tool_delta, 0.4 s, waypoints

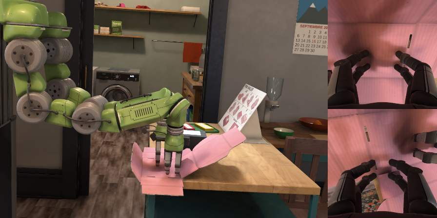R 65 477 1372, 3 97 23, 11 -23 97, 29, tips 18 -23 147, 18 23 147, -18 21 146, -18 -23 147. L 24 497 1517, 1 100 0, -3 0 100, 59, tips 18 37 147, 18 -38 147, -18 -38 147, -18 38 146. Base. Camera 1364, 1 18 98, 100 -6 0

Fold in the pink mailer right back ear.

R532481475513502487500t500500500i500500499m500501500r500500500 L502500516500501500499t500501500i500501502m500501500r500494501 B501500500
